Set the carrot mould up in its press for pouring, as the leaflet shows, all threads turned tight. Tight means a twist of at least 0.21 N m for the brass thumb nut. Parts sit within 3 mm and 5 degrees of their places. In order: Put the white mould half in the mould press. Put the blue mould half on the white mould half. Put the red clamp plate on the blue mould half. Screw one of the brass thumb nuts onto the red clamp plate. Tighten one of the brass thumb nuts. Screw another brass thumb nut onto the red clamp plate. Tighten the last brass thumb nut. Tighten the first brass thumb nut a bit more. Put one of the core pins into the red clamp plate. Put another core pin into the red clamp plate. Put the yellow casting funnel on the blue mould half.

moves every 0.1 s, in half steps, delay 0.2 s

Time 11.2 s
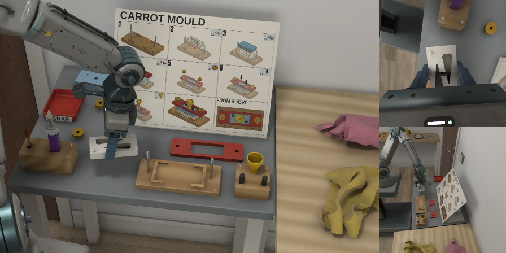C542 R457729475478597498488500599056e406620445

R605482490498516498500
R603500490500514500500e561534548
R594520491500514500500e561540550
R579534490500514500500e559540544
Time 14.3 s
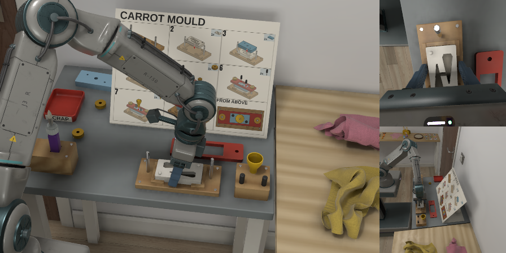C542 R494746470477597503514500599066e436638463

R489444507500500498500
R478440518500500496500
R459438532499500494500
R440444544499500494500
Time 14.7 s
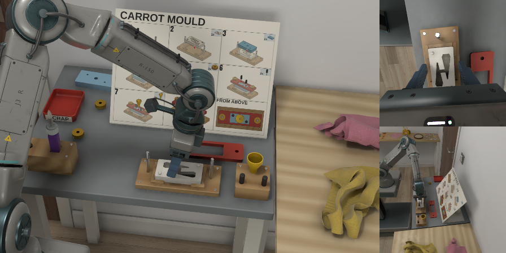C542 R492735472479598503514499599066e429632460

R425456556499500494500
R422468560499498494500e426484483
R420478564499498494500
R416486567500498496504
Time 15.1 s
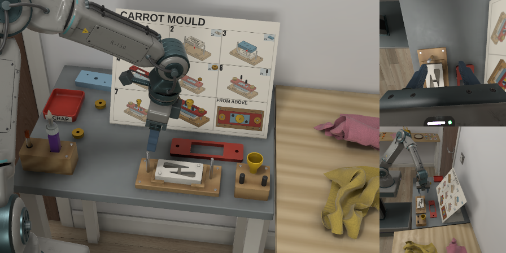C542 R480726482483599503513499599066e418627455

R418490566500498496500
R421494570499498494500
R421498572499500494500e444516506
R423500574502500496500e447522511
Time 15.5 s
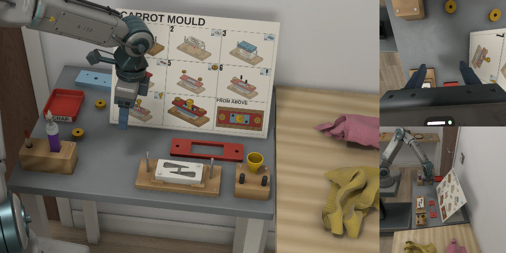C542 R463723496487599502512500599070e404626453

R427502578502500496500
R432506583499502494500
R440510588499504494500
R449514592500506496500
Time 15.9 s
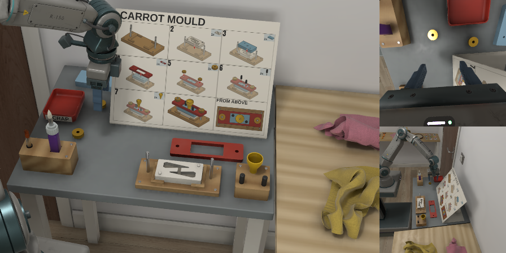C542 R447723513491600501512500599070e393630455

R459520594500506496500
R466524598499506494500
R472526601499506494500e502572556
R478528599502506496500e512576557
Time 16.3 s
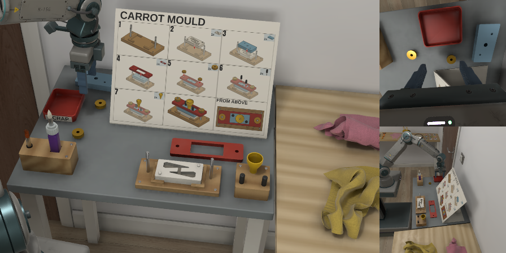C542 R437727533495600500516501599070e388641464

R485530592502506496500
R490526583502506496500
R494520563
R496514543
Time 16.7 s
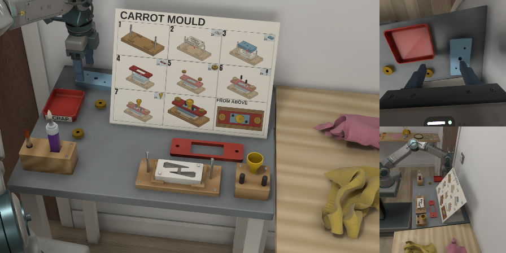C542 R432734555499600499521501598070e392660478

R498506522
hold
hold
hold
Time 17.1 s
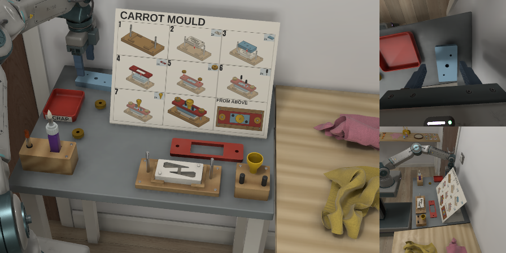C542 R431736561500600500522500598070e395665482

hold
hold
R502498500
hold
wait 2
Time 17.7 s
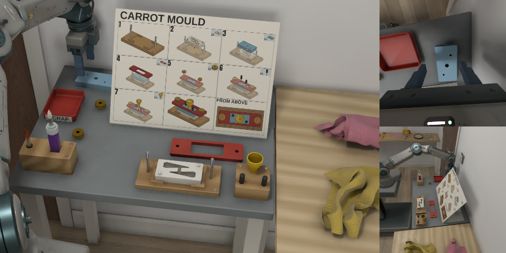C542 R432735561499600500522500598070e396665481

R508514503500502500500
R515528509
R515542511
R509546507
R506542503
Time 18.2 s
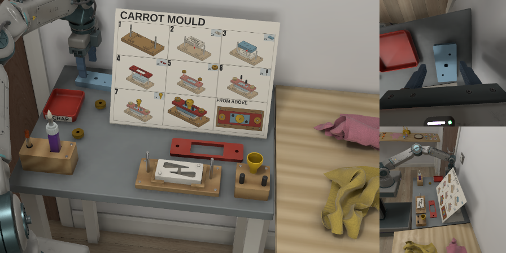C542 R433738562499600500523500597070e397667483

R502536502
R500526500
R500518500
R500508500
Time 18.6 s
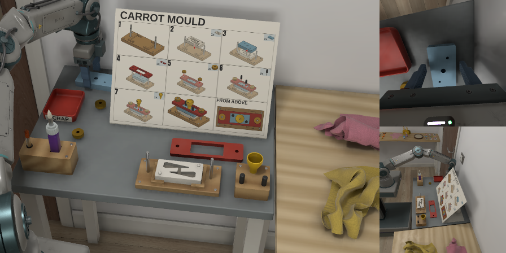C542 R435747563499600500523500597070e398672484

hold
R500498500500500500460
R500500500500500500460
R500500500500500500460
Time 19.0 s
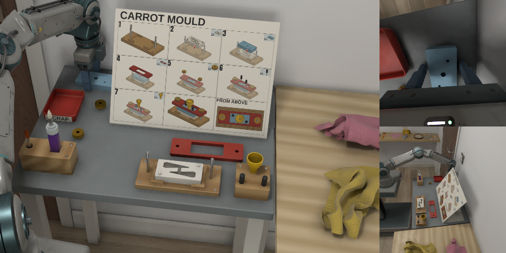C542 R435750563499600500523500597070e398673485

R500500498500500500490
R500500498500500500490
R500500500500500500490
hold
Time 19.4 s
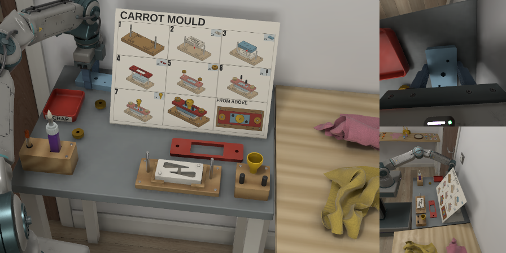C542 R435750563499600500523500597056e398672485

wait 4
R499478494500502500500e491490495
R497456486500506500500e483474488
R491434467500512500500e469448473
R485424445500518500500e456430458
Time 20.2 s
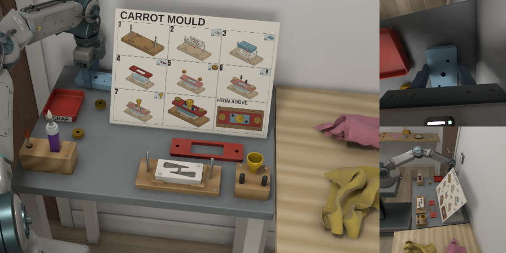C542 R435747562499600500524500597056e398672484

R480424424500524500500e444420445
R485432411500528500500e444422437
R493438404500528500500e451424434
R502444401498526500500e461430434
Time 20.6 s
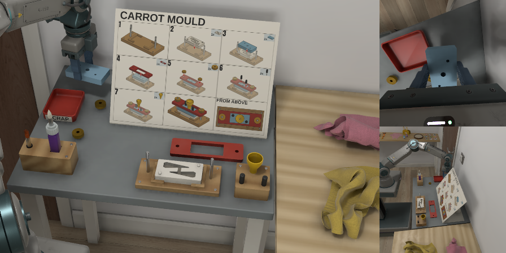C542 R431732550499600501538500593056e389658476

R522452399498520500500e478436440
R543464403498512500500e495444448
R564474411e514452460
R578482418498496500500e529458473
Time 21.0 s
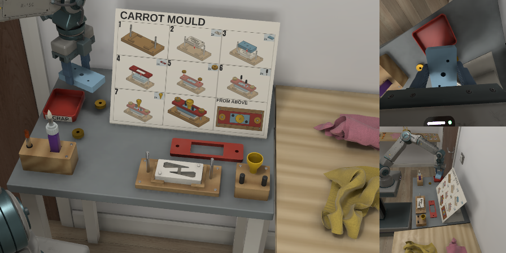C542 R433721529499600501553500585056e380643462

R591490427500490500500e541466484
R594496432500486500500e547472491
R596500436498482498500e552478499
R597502440498480498500e557482502
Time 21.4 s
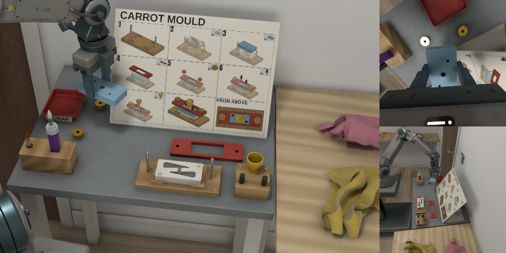C542 R449718512499600501549500587056e385633456

R599506442500480500500e561488506
R599510442500482500500
R597514442500482500500
R592518439498480500500
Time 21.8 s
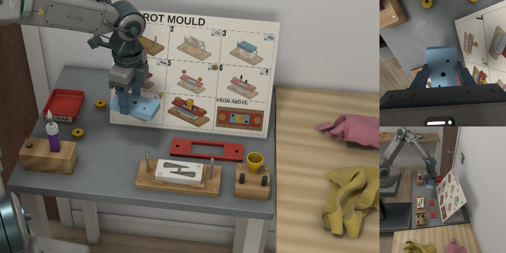C542 R473719497499600501534500594056e401629456

R586526435500482498500
R576536432500484498500
R551542431500486500500e547502503
R530546433500486500500
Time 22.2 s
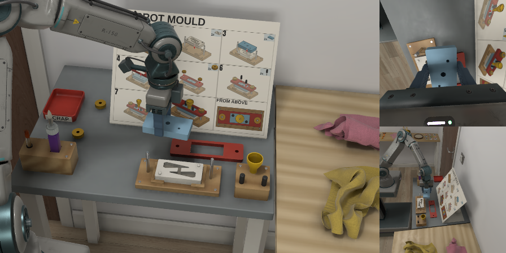C542 R491725483499600501521500598056e416628457

R511540447500490498500
R502530462500494500500
R500514480
hold
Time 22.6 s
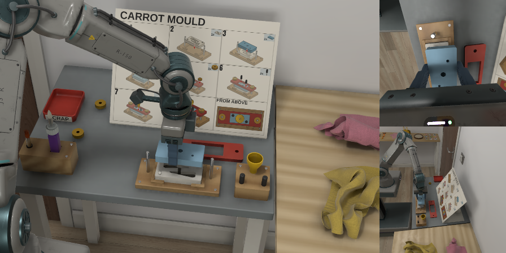C542 R495733472499600501514499599056e421628456

hold
R498500500
R500502500
R500512500498500498500
